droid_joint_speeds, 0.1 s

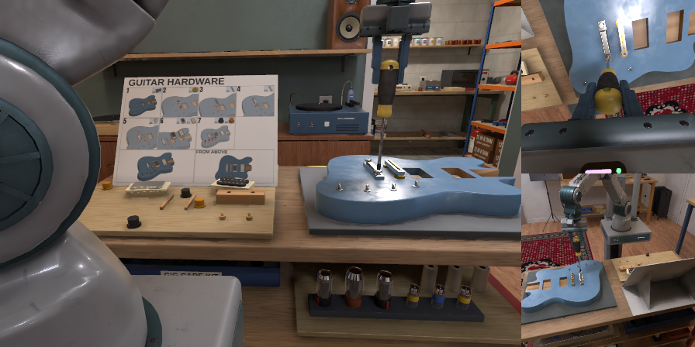R joints 46 37 13 68 -7 77 -27, 531 -351 1120, 0 0 -100, -11 -99 0, 31. Torso joints 547. Camera -96 -152 1134, 95 7 -31, 7 -100 -2

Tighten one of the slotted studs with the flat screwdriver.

[-0.23, 0.00, -0.44, -0.05, 0.27, 0.01, 1.81, 0.80, -0.001]
